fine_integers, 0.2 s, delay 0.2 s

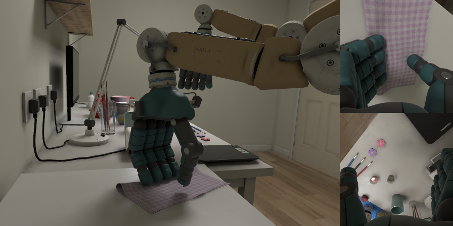R 661 -243 250, 0 0 -100, 0 100 0, 156, tips 0 -96 181, 43 93 184, 14 93 184, -14 93 184, -43 93 184. L 500 280 74, -19 6 -98, -94 28 20, 42, tips 0 35 180, 43 -33 184, 14 -33 184, -14 -33 184, -43 -33 184. Camera 251 748 276, 48 -87 -14, -87 -49 5
66136,-24263,24977,10,-31396,9,15640,0,-9583,18063,4273,9287,18367,1424,9287,18367,-1424,9287,18367,-4273,9287,18367,50035,27979,7386,17930,-24152,-2434,4214,0,3516,18046,4273,-3277,18377,1424,-3278,18377,-1425,-3277,18377,-4273,-3278,18377

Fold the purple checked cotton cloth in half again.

66160,-24266,24957,11,-31382,3,15640,0,-9581,18064,4273,9284,18368,1424,9284,18368,-1424,9284,18368,-4273,9284,18368,50624,27290,6837,21052,-20986,-2286,4543,0,3535,18035,4273,-3595,18452,1424,-3596,18452,-1424,-3595,18452,-4273,-3596,18452
